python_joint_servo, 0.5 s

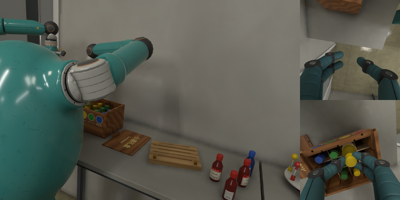R joints 113 27 -87 89 105 -73 8, 417 90 192, 3 9 -100, 25 96 9, 11, tips 0 -15 145, 12 13 147, -12 13 147. L joints 92 92 -66 114 -72 94 -129, 393 331 270, 0 -1 -100, -99 -12 0, 28, tips 0 23 145, 12 -22 147, -12 -22 146. Torso joints 478. Base. Camera -456 -618 541, 88 37 -29, 42 -90 12
right.servo_j([1.977, 0.464, -1.519, 1.549, 1.832, -1.281, 0.137])
right.gripper.move(0.011)
right.move_thumb(0.000, -0.015, 0.145)
right.move_index(0.012, 0.013, 0.147)
right.move_middle(-0.012, 0.013, 0.147)
left.servo_j([1.598, 1.598, -1.156, 1.985, -1.261, 1.633, -2.243])
left.gripper.move(0.028)
left.move_thumb(0.000, 0.023, 0.145)
left.move_index(0.012, -0.022, 0.147)
left.move_middle(-0.012, -0.022, 0.146)
torso.move(0.478)
base.move(0.000, 0.000, 0.000)

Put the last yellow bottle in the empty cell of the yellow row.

right.servo_j([1.885, 0.414, -1.597, 1.544, 1.735, -1.180, 0.162])
right.gripper.move(0.000)
right.move_thumb(0.000, 0.001, 0.138)
right.move_index(0.012, 0.001, 0.142)
right.move_middle(-0.012, 0.001, 0.142)
left.servo_j([1.597, 1.597, -1.156, 1.985, -1.261, 1.632, -2.243])
left.move_index(0.012, -0.021, 0.147)
left.move_middle(-0.012, -0.021, 0.146)
